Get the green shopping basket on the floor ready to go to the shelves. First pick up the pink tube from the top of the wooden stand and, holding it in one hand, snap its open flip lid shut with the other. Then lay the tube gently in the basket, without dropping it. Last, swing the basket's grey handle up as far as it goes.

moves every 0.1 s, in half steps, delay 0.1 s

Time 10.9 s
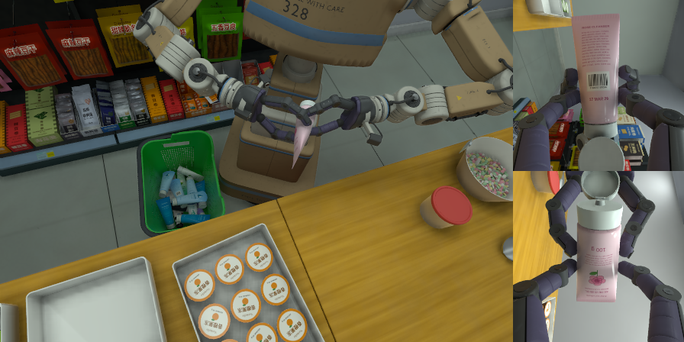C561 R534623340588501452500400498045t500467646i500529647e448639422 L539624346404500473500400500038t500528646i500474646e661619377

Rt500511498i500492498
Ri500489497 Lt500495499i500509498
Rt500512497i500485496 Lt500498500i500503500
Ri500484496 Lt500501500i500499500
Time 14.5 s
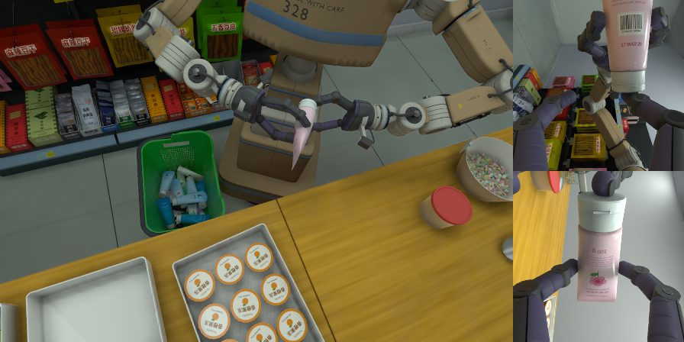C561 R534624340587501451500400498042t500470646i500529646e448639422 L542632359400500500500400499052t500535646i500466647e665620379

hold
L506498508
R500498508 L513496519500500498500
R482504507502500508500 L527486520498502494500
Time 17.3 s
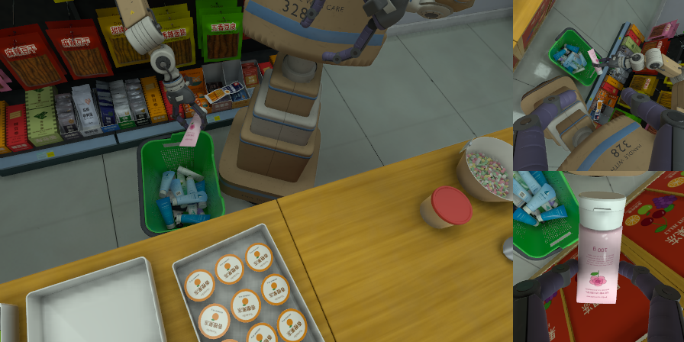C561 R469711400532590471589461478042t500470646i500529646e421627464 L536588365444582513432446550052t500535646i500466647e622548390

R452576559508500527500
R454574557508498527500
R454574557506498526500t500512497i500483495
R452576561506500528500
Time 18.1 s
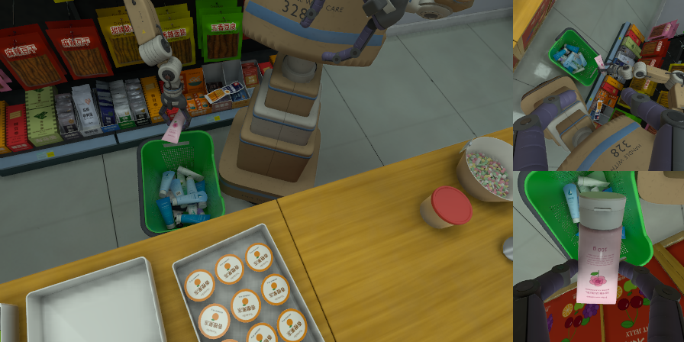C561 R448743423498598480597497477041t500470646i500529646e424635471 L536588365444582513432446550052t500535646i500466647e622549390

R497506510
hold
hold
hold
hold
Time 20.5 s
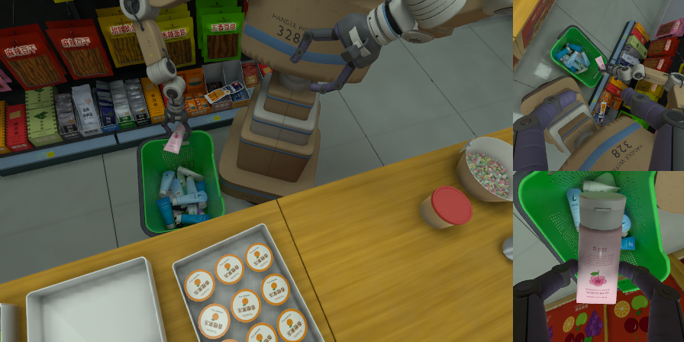C561 R447765425495598481597500477041t500470646i500529646e426656472 L536609365444582513432446550052t500535646i500466647e624566388

R502544502e500550498 L504546502e498548494
R502542502e500548500 L502542500e496546494
R502538502e498544500 L502538500e496544496
R500538502e498544498 L502540502e496544496
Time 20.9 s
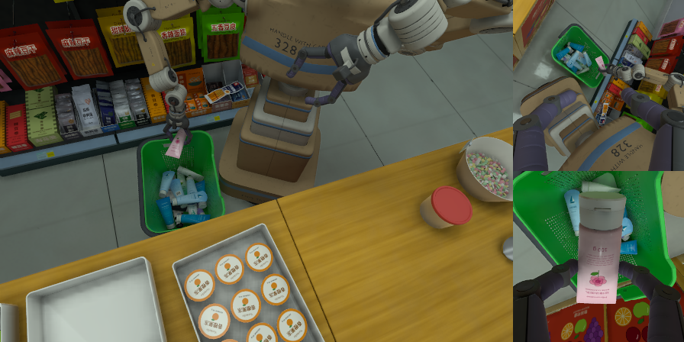C561 R447775425495598481597500477041t500470646i500529646e426666472 L536619364444582513432446550052t500535646i500466647e624576387

R500540500e500546498 L504544502e498546494
R502544500e500548498 L504546502e498546492
R502542500e500546498 L502542502e498544492
R502540502e500544498 L502540502e496544494
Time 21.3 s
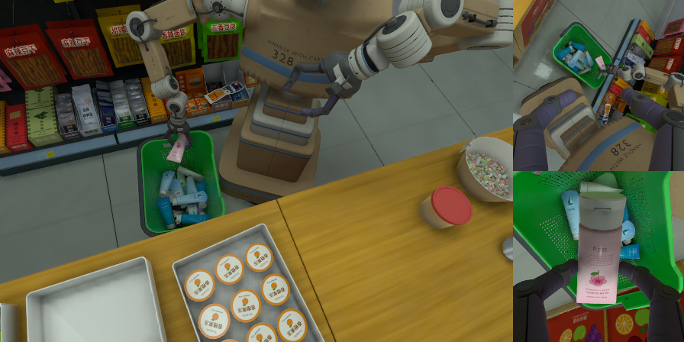C561 R447785425495598481597500477041t500470646i500529646e425675472 L536628364444582513432446550052t500535646i500466647e625585386

R500540502e500544498 L504542502502500500500e498546492
R500540502e498544498 L504544502e498546492
R502538502e498544498 L502542502e496544494
R502540502e498546498 L502542502e496546492
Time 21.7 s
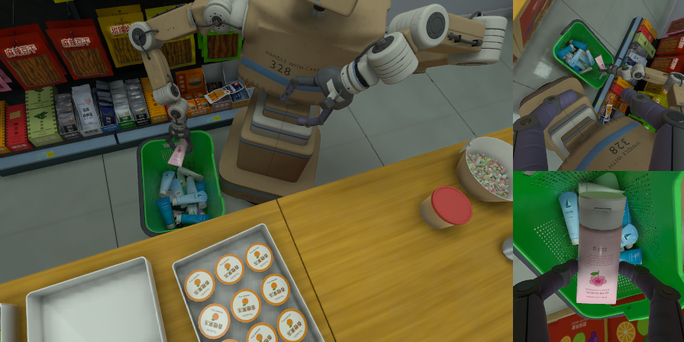C561 R447794425495598481597500477041t500470646i500529646e425684472 L536638364444582513432446550052t500535646i500466647e626595385

R502544502e500548496 L504544502e499548490
R500542500e500546496 L504542500e499546490
R500538500e498544496 L502540502e496544492
R500540502e498544496 L502542502e496544492
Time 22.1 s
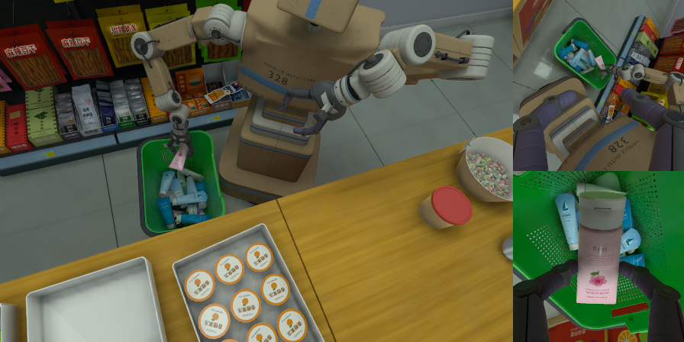C561 R447804425495598481597500477041t500470646i500529646e425694472 L536647364444582513432446550052t500535646i500466647e626604383

R502540502e500546496 L502542502e499544490
R502538500e500544496 L504540500e499544490
R502538500e500544496 L504540502e499544490
R500540500e498544496 L502542502e499544490
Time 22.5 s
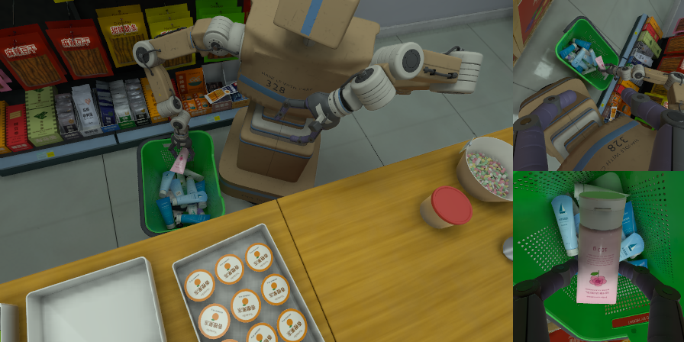C561 R447812426495598481597500477041t500470646i500529646e424702472 L536656364444582513432446550052t500535646i500466647e627613381

R500538502e498544498 L502540502e497544490
R500540502e498544498 L502540502e499546490
R502542502e498546496 L502542502e499548488
R500538498e498544496 L502540502e499544490
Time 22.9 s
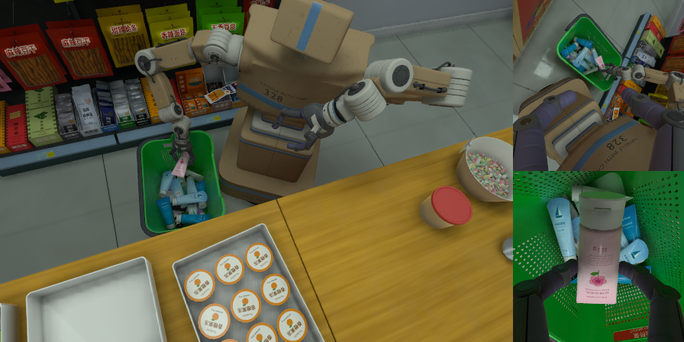C561 R447822426495598482597500477041t500470646i500529646e424711471 L536665364444582513432446550052t500535646i500466647e627623379

R500538500e498544496 L504540502e499544490
R500538500e498544496 L504540502e499546488
R500540500e500544496 L502540502e499546488
R500538500e500544498 L502540502e497546488
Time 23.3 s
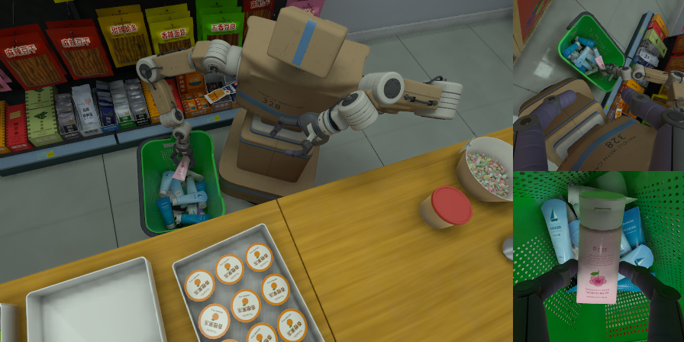C561 R447830425495598481597500477041t500470646i500529646e423720471 L536674364444582513432446550052t500535646i500466647e628632377

R502534500e498540498 L502534502e497542490
R500526500e494534496 L504528504e496540494
R500518498e494526496 L504518504498500500500e496530496
R500512500e498520498 L504512504e496520496
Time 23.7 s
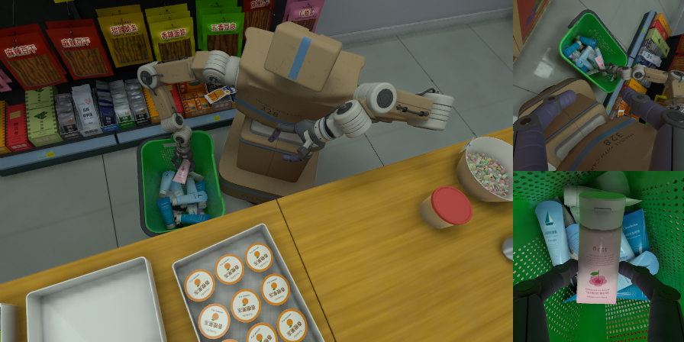C561 R447838425495598481597500477041t500470646i500529646e423728470 L536681365444582513432446550052t500535646i500466647e628640376

R500504498
hold
hold
hold
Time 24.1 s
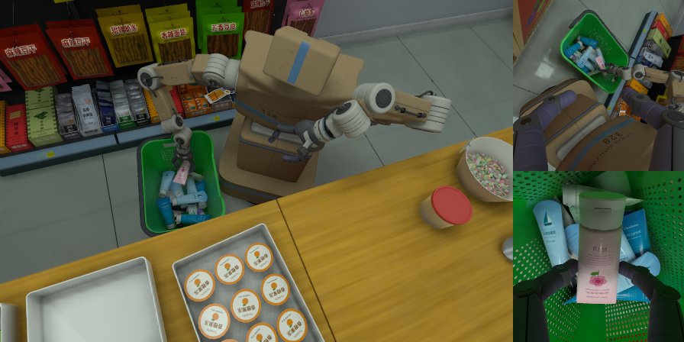C561 R447839425495598481597500477041t500470646i500529646e422730470 L536682365444582512432446550052t500535646i500466647e628643376

hold
hold
R500518500
R500540502
R500562504
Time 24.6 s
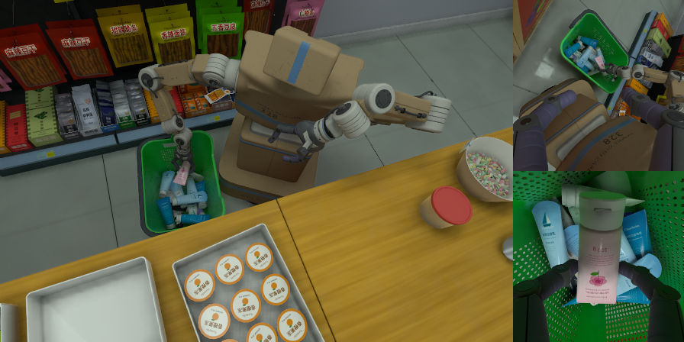C561 R447842425495598481597500477041t500470646i500529646e423731470 L536682365444582513432446550052t500535646i500466647e628643375

R500572502502498500500
R502576502502498498500
R502568502
R500546502
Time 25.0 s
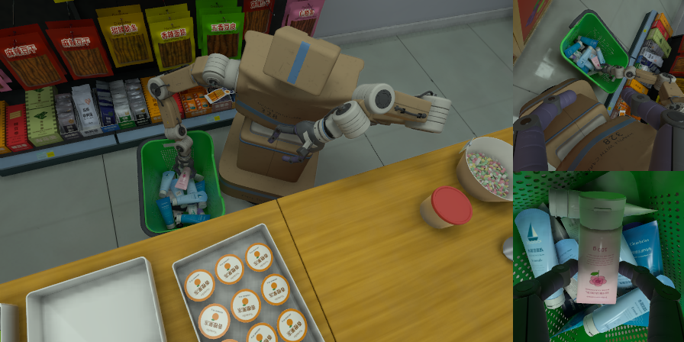C561 R447857425497598482597499478042t500470646i500529646e430742469 L536682365444582513432446550052t500535646i500466647e628643375

R500526502
R500518502
R500516502
R500514500
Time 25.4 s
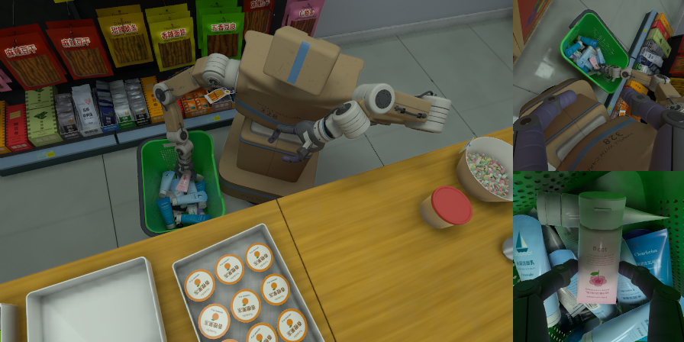C561 R447864425497598482597499478041t500470646i500529646e434748468 L536682365444582513432446550052t500535646i500466647e628643375

R500510500
hold
R502506502
hold
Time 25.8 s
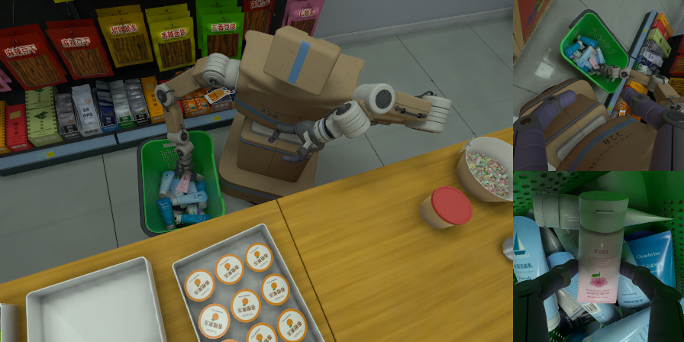C561 R447865425496598482597500478041t500471646i500529646e435749467 L536682365444582513432446550052t500535646i500466647e628643375

hold
R502500502t500508499i500486497
R502498502t500503499i500495499
Rt500499500i500501500
Rt500497500i500503500
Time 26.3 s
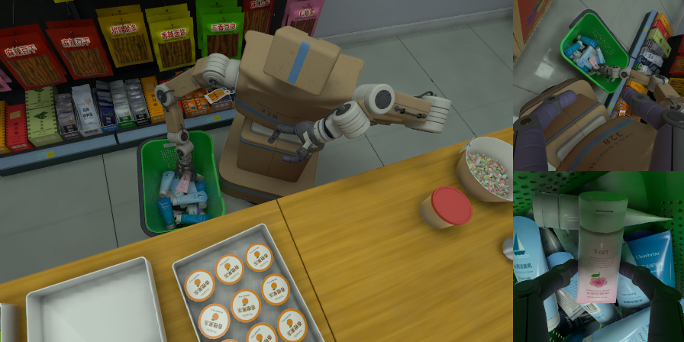C561 R447865425496598482597500478043t500470646i500530646e435749468 L536682365444582513432446550052t500535646i500466647e628643375

Rt500496500i500504500 L502498502
R500494500
R500482500
R500466500t500499500
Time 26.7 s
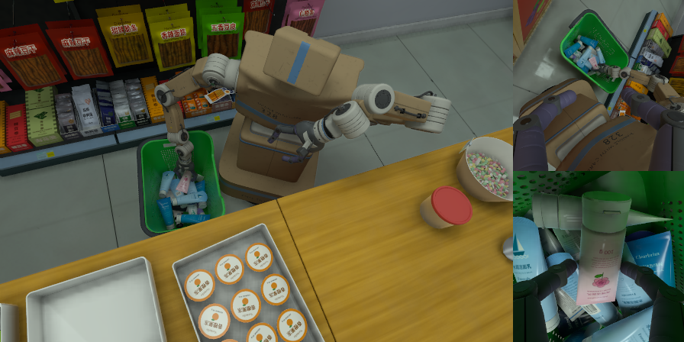C561 R447865425497598482597499478050t500466646i500533646e435749468 L536682365444582513432446550052t500535646i500466647e628643375

R500446500t500499500
R496430498502498500500t500499500
R485414489504492502500i500501500
R473400478506484506500
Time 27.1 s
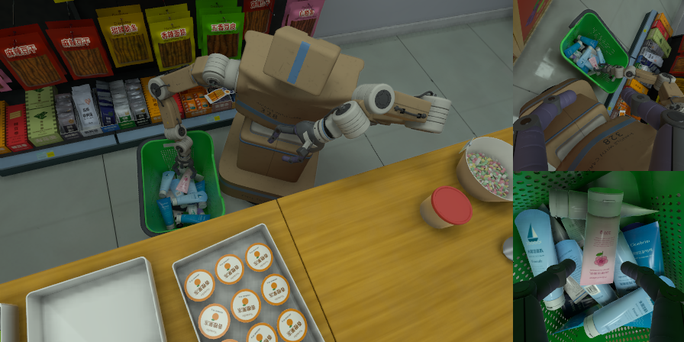C561 R446854425496598483598500479052t500465646i500534646e430743469 L536682365444582513432446550052t500535646i500466647e628643375

R464394470508480506500
R462394470510478507500
R458394467512476507500
R454398465512478509500
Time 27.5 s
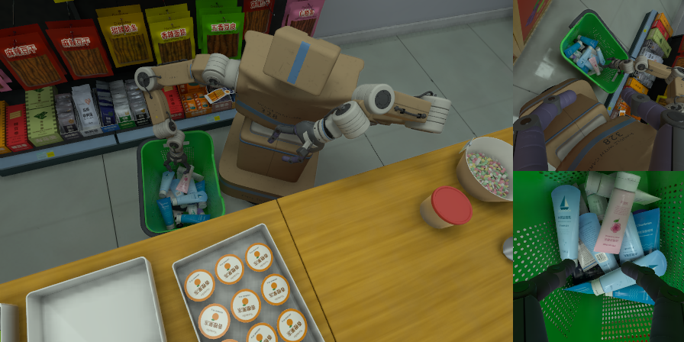C561 R439832419494599487600505493052t500465646i500534646e421729466 L536682365444582513432446550052t500535646i500466647e628643375

R444408457510478509500
R435424450510478507500
R425448443510482507500
R421468439508484506500
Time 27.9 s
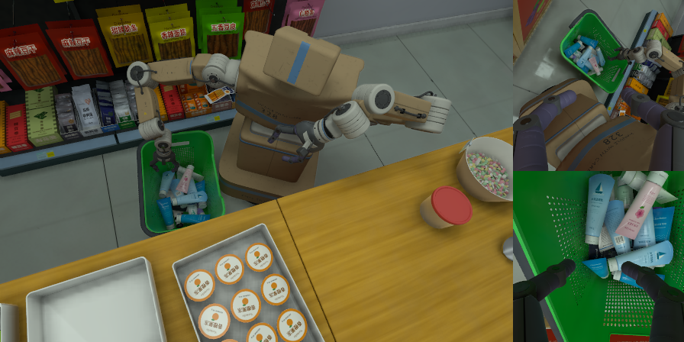C561 R427815410490599493599511509053t500465646i500534646e417720460 L536682365444582513432446550052t500535646i500466647e628643375

R420486437508486504500
R421494439506488504500
R433498448504490504500
R448498459502492506500
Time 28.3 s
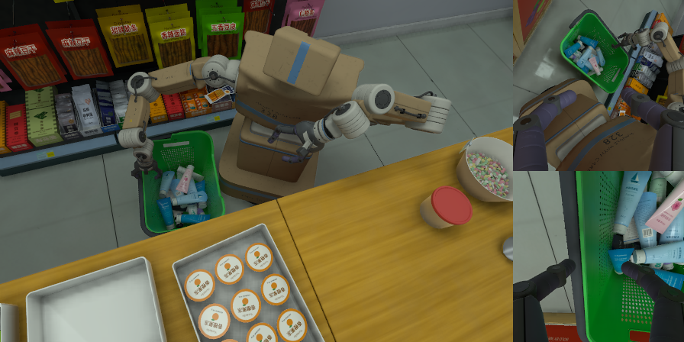C561 R411813397488599496597512519053t500465646i500534646e418725451 L536682365444582513432446550052t500535646i500466647e628643375

R471498478502496504500
R490498493
R498498500500500502500
hold
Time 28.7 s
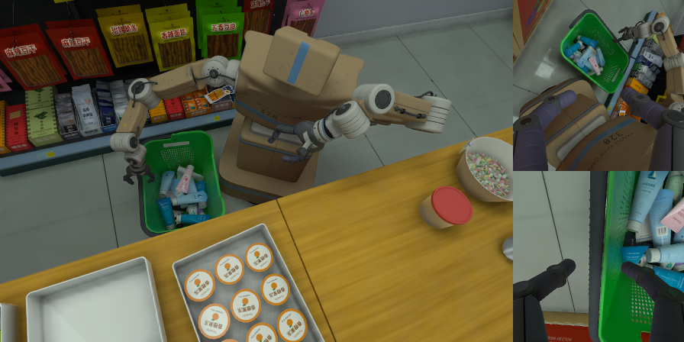C561 R405814393487599497597513522053t500465646i500534646e419727445 L536682365444582513432446550052t500535646i500466647e628643375

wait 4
R500496502
hold
R500496502
hold
hold
R502512502
R502528502
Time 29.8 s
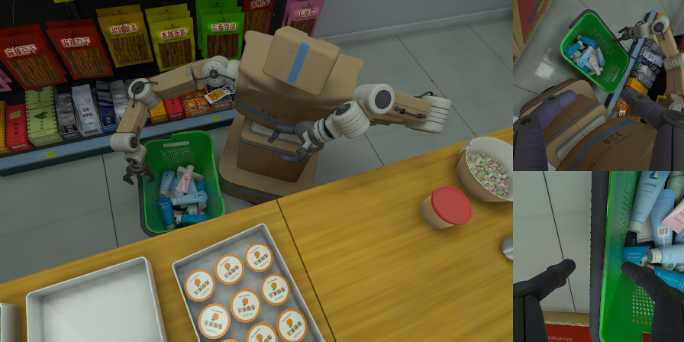C561 R405814393486599497597514522053t500465646i500534646e419727445 L536682365444582513432446550052t500535646i500466647e628643375

R502544502
R502554502
R502556502
R506552502
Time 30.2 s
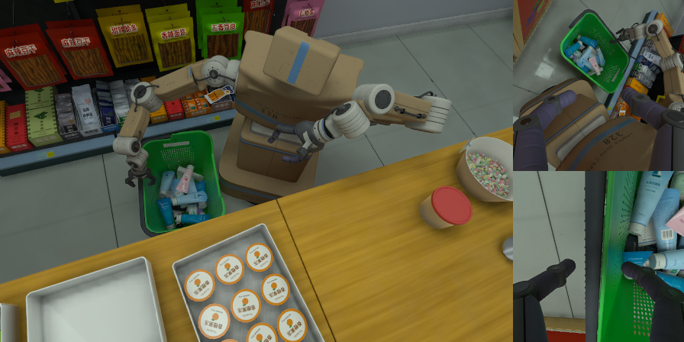C561 R405823393487599497597514522053t500465646i500534646e421731444 L536682365444582513432446550052t500535646i500466647e628643375

R516536503
R526518506
R522494505
R514474505500500498500
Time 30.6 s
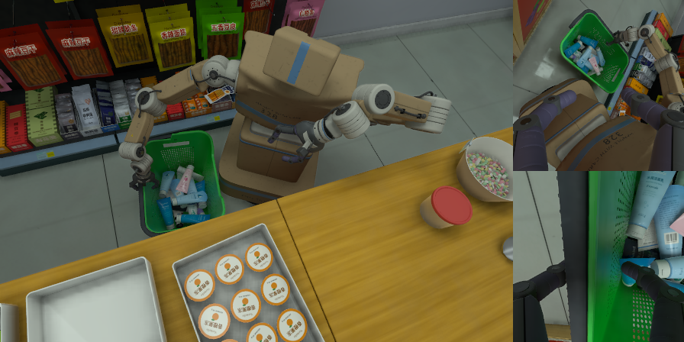C561 R408831394486599497597514522053t500465646i500534646e424735443 L536682365444582513432446550052t500535646i500466647e628643375

R508458502500500494500
R508448500500500494500t500501500
R512432503503500490500t500502500
R518416503503500488500e480460497
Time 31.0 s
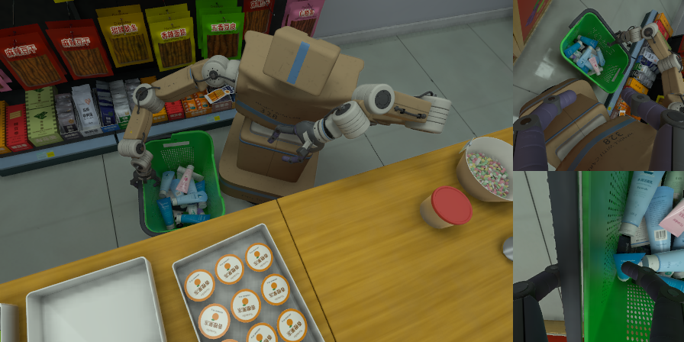C561 R410825394489599497597511522055t500463646i500534646e422732445 L536682365444582513432446550052t500535646i500466647e628643375

R526408506503500486500t500504500e476446497
R534408508505500486500i500500501e478440497
R543410511505500484500t500504500e482442497
R549416511505498484500t500504500e484440497
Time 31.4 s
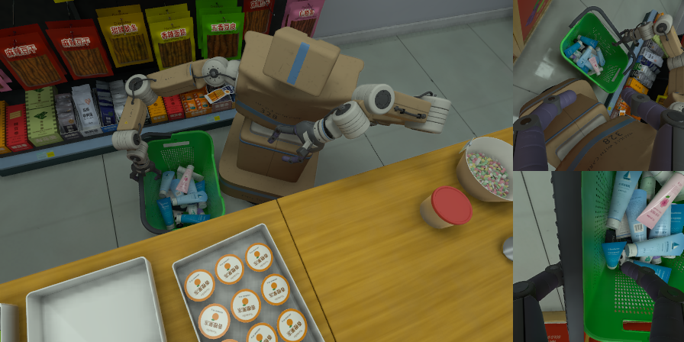C561 R415807395498600499597503522055t500463646i500535646e417721445 L536682365444582513432446550052t500535646i500466647e628643375

R557422513505498484500e488442499
R563428514503500484500e490442497
R571436518503502484500e494454502
R575446519505500484500e496462498
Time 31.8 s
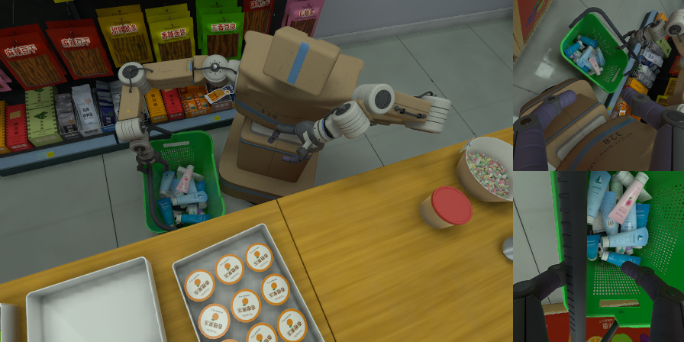C561 R426791398508600501597492523052t500466646i500535647e414708446 L536682365444582513432446550052t500535646i500466647e628643375

R581454519505500488500e498474494
R583464519502500492500t500499500e501488490
R579474517e501490486
R569484514t500498500e501488480
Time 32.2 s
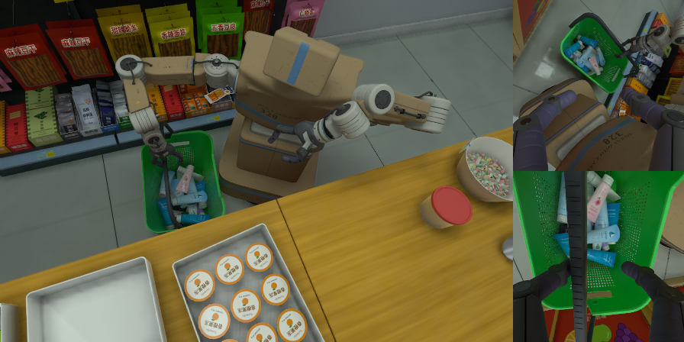C561 R443782402515599504596484522051t500466646i500535647e414702447 L536682365444582513432446550052t500535646i500466647e628643375

R555492511e501488480
R546494509e503492478
R534496508e503496480
R526498506e503496484
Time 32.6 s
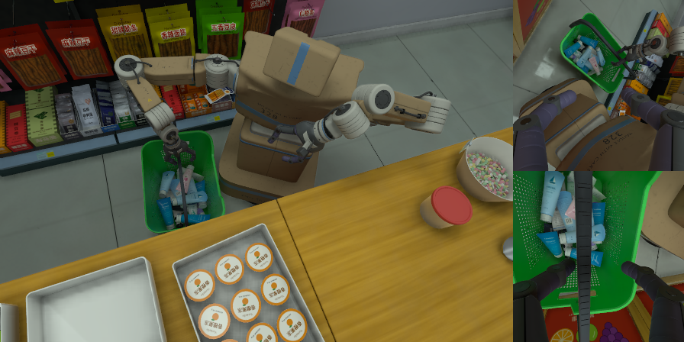C561 R455780405516599504596484522053t500465646i500535647e414700443 L536682365444582513432446550052t500535646i500466647e628643375

hold
R504496500
hold
hold
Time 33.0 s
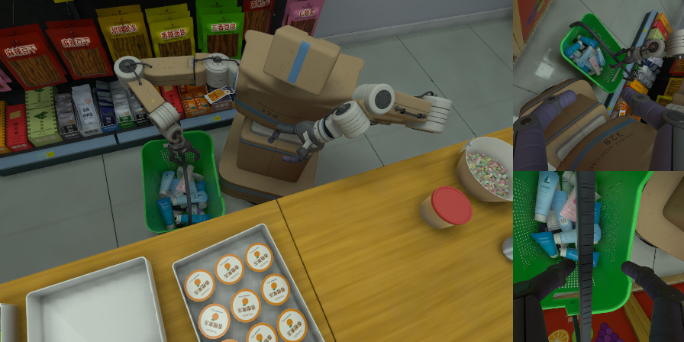C561 R458780405516599504596483522053t500465646i500535647e414699442 L536682365444582513432446550052t500535646i500466647e628643375

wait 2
R490490499t500489500i500512500
R480480497t500487500i500514500e498484508
R472454494e497468510
R468428492e499458516
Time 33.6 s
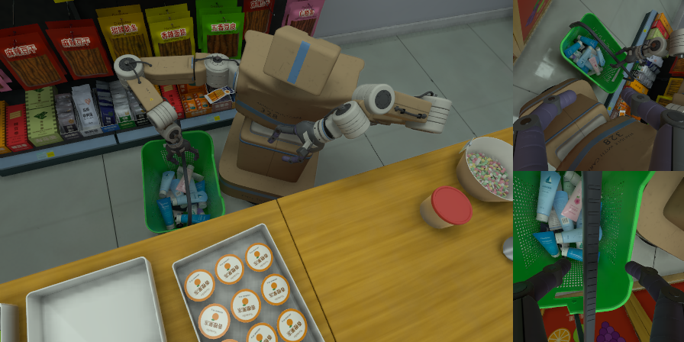C561 R456779405517599504596483522069t500457646i500542647e414698443 L536682365444582513432446550052t500535646i500466647e628643375

R464414494e503448518
R464416494e505440514
R466420492e509432511
R468426492e514434507
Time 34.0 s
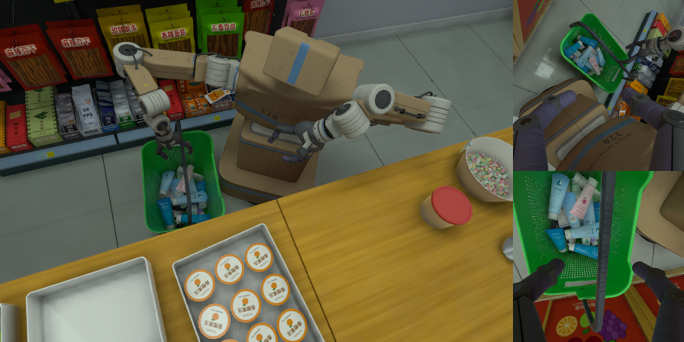C561 R448764403517598504596483522079t500452646i500548647e414688448 L536682365444582513432446550052t500535646i500466647e628643375

R474444494e512450505
R488470497e508472498
hold
hold
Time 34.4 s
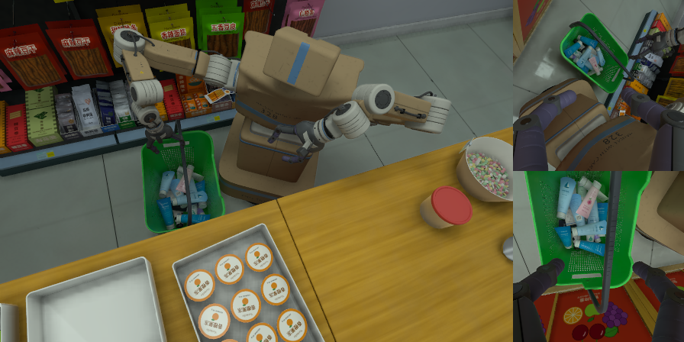C561 R443753402517598504596483522079t500452646i500548647e416678450 L536682365444582513432446550052t500535646i500466647e628643375

hold
hold
hold
R502498500
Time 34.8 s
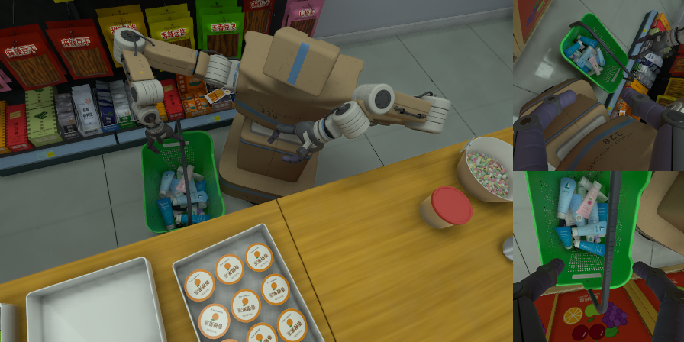C561 R443753402517599504596483522079t500452646i500548647e416678450 L536682365444582513432446550052t500535646i500466647e628643375

hold
hold
hold
hold
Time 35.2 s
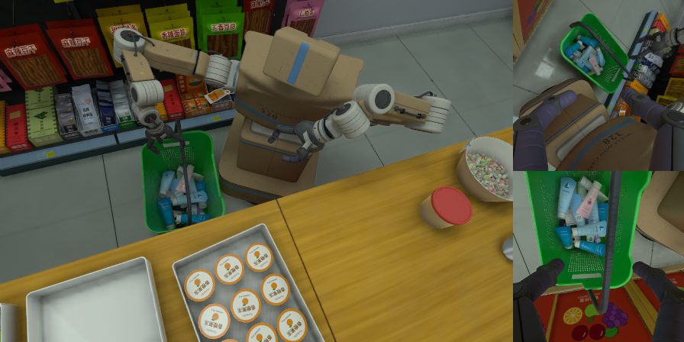C561 R443753402517599504596483522079t500452646i500548647e416678449 L536682365444582513432446550052t500535646i500466647e628643375

done
